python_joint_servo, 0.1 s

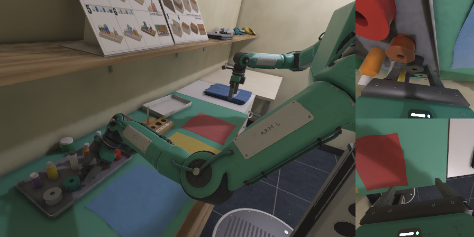R joints 30 67 -44 121 -113 90 -135, 446 -367 163, 0 0 -100, 0 -100 0, 110. L joints 37 28 -40 65 4 -78 84, 721 438 29, 32 55 -77, -86 51 1, 66. Torso joints 736. Base. Camera 237 743 546, 39 -79 -48, -86 -49 10
right.servo_j([0.520, 1.171, -0.760, 2.108, -1.970, 1.578, -2.364])
right.gripper.move(0.110)
left.servo_j([0.653, 0.497, -0.706, 1.140, 0.063, -1.369, 1.471])
left.gripper.move(0.066)
torso.move(0.736)
base.move(0.000, 0.000, 0.000)

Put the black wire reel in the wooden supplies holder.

left.servo_j([0.655, 0.489, -0.712, 1.120, 0.052, -1.359, 1.475])
